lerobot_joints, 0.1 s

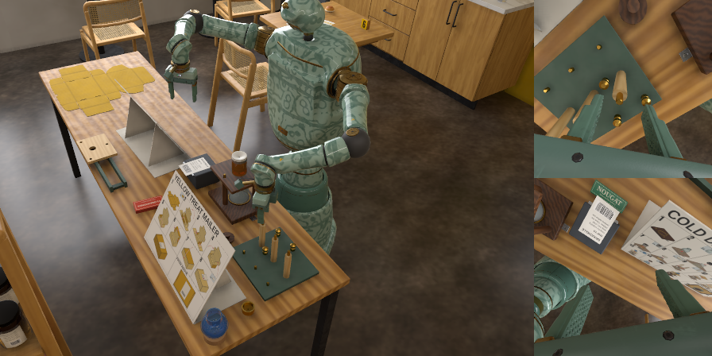R joints 111 49 -95 104 -117 114 -24, 467 -243 349, 1 0 -100, 66 -76 0, 79. L joints 95 51 -109 92 113 -85 10, 496 313 166, -1 1 -100, -82 -57 0, 49. Torso joints 361. Base. Camera 1222 1173 1292, -49 -58 -65, -78 62 4
{"right_j1.pos": 110.5, "right_j2.pos": 49.4, "right_j3.pos": -95.3, "right_j4.pos": 103.9, "right_j5.pos": -117.3, "right_j6.pos": 114.1, "right_j7.pos": -24.2, "right_grip.pos": 72, "left_j1.pos": 95.1, "left_j2.pos": 51.3, "left_j3.pos": -108.5, "left_j4.pos": 92.1, "left_j5.pos": 113.3, "left_j6.pos": -85.0, "left_j7.pos": 10.2, "left_grip.pos": 45, "t1.pos": 361.2, "forward.pos": 0.0, "left.pos": 0.0, "turn_left.pos": 0.0}

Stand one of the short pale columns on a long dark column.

{"right_j1.pos": 110.5, "right_j2.pos": 49.3, "right_j3.pos": -95.3, "right_j4.pos": 103.9, "right_j5.pos": -117.3, "right_j6.pos": 114.1, "right_j7.pos": -24.2, "right_grip.pos": 72, "left_j1.pos": 91.2, "left_j2.pos": 49.9, "left_j3.pos": -108.2, "left_j4.pos": 88.7, "left_j5.pos": 110.5, "left_j6.pos": -81.6, "left_j7.pos": 7.7, "left_grip.pos": 45, "t1.pos": 361.1, "forward.pos": 0.1, "left.pos": 0.1, "turn_left.pos": 0.0}
